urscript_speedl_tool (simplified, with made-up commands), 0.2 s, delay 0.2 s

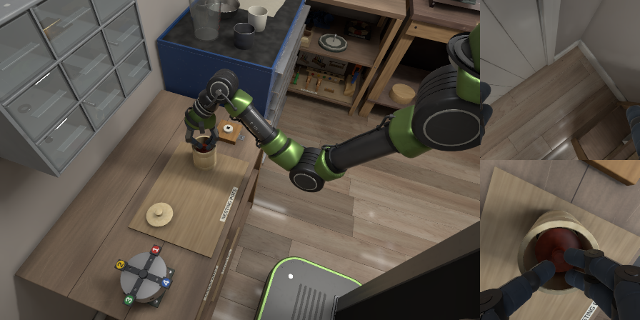R -75 708 573, 5 100 -1, 98 -4 19, 8, tips 0 -13 145, 12 12 146, -12 12 146. L -294 717 -284, -36 92 -16, -49 -4 87, 126, tips 0 75 145, 12 -74 147, -12 -74 147. Camera 1572, 5 81 59, 100 -6 0

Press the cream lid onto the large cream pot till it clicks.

right: speedl(in_tool([0.000, 0.000, -0.012, 0.00, 0.00, 0.00]), a=5)
right: rq_move(237)
right: set_thumb([0.000, 0.000, 0.000])
right: set_index([0.000, 0.000, 0.000])
right: set_middle([0.000, 0.000, 0.000])
left: speedl(in_tool([0.000, 0.000, 0.000, 0.00, 0.00, 0.00]), a=5)
left: rq_move(0)
left: set_thumb([0.000, 0.000, 0.000])
left: set_index([0.000, 0.000, 0.000])
left: set_middle([0.000, 0.000, 0.000])
